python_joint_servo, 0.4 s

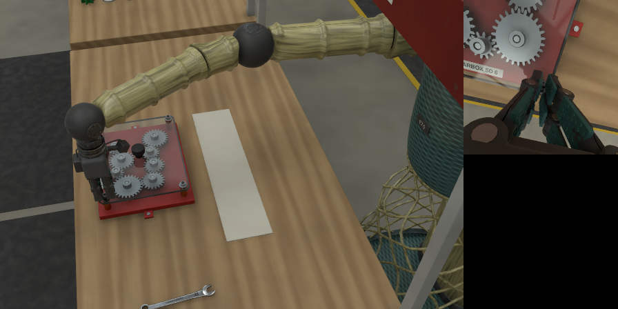R joints 91 8 87 38 94 89 -149, 1021 -48 80, -1 1 -100, 1 100 1, 8. Torso joints 619. Base. Camera 904 879 1090, -16 -69 -71, -98 22 0
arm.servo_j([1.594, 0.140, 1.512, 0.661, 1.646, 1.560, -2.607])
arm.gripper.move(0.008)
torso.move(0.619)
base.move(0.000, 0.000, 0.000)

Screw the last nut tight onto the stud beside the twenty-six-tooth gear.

arm.servo_j([1.593, 0.140, 1.499, 0.664, 1.651, 1.549, -2.124])
arm.gripper.move(0.005)
